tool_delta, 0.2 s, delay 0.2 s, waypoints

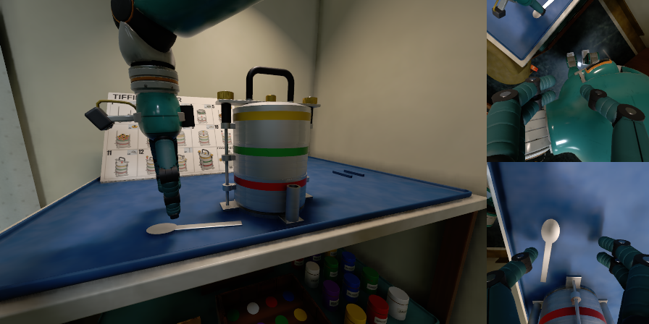R -114 99 266, 3 100 6, -42 -4 91, 79, tips 0 -49 145, 12 48 146, -12 47 146. L -80 -201 43, 0 100 0, 88 0 -48, 32, tips 0 25 145, 12 -24 147, -12 -24 147. Base. Head 16 11. Camera 152, 0 18 98, 100 0 0

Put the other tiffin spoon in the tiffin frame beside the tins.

R496494503501501505475t500513489i500486487m500486486 L500500500500500501501t500499500i500500500m500500500 B501500500
